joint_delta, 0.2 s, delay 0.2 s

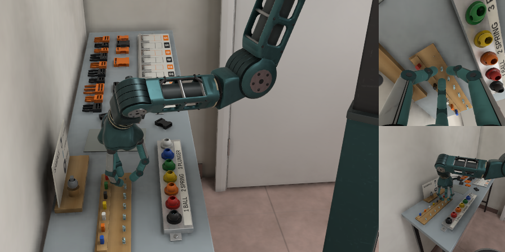R joints -51 13 84 -39 -88 -103, 376 262 45, -1 0 -100, -89 46 1, 22, tips 0 -19 152, 17 10 153, -16 10 153. Torso joints 769. Base. Camera -186 1033 738, 39 -77 -51, -89 -46 0

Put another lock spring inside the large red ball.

R499500478497518515492t500505500i495497500m505497500 B500500500
